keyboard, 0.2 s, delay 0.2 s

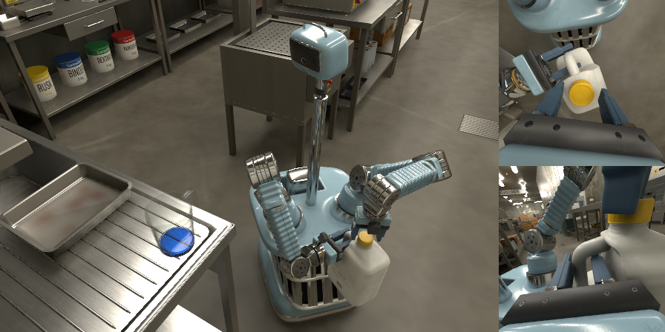R 302 982 822, 88 0 47, 47 -2 -88, 34. L 328 902 759, 1 99 16, 99 1 -10, 66. Camera 1704, -2 63 78, 100 4 0

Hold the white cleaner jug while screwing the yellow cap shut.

R> a5 r11 w1 e1 x34 L> d29 r13 w10
